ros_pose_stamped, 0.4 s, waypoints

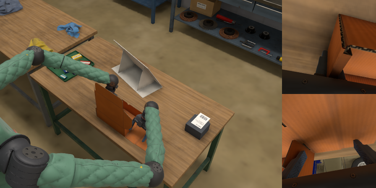R 752 -217 812, -51 14 -85, -12 -99 -9, 109. L 812 100 806, -33 2 -94, -6 -100 0, 9. Base. Camera -76 -874 2251, 56 42 -71, 61 -79 1
right_pose: {position: {x: 0.7521, y: -0.2171, z: 0.8124}, orientation: {x: -0.961, y: 0.047, z: 0.266, w: 0.060}}
right_gripper: {position: 0.1092}
left_pose: {position: {x: 0.8122, y: 0.1005, z: 0.8057}, orientation: {x: -0.985, y: 0.031, z: 0.169, w: 0.005}}
left_gripper: {position: 0.0090}
base: {forward: 0.0000, left: 0.0000, turn_left: 0.000}

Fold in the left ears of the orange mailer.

right_pose: {position: {x: 0.7236, y: -0.1604, z: 0.8137}, orientation: {x: -0.949, y: 0.047, z: 0.304, w: 0.061}}
right_gripper: {position: 0.1095}
left_pose: {position: {x: 0.8105, y: 0.1000, z: 0.8020}, orientation: {x: -0.984, y: 0.035, z: 0.176, w: 0.005}}
left_gripper: {position: 0.0012}
